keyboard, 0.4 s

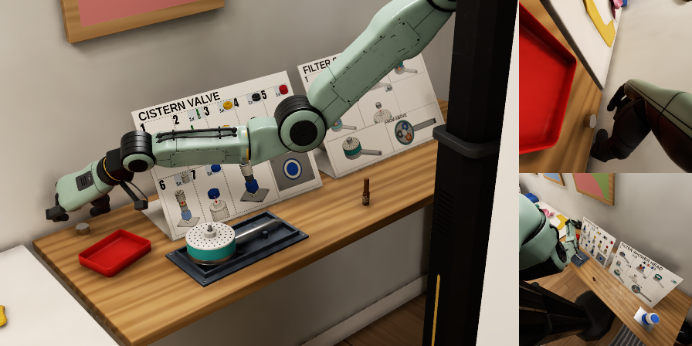R -444 864 1474, -25 79 56, -93 -3 -37, 28, tips 22 23 129, 22 89 131, 8 53 89, -13 48 80. Base. Camera 908, -2 46 89, 100 4 0

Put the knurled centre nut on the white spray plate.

> f16 w4 x8 thumb 0 5 0 index 1 -5 0
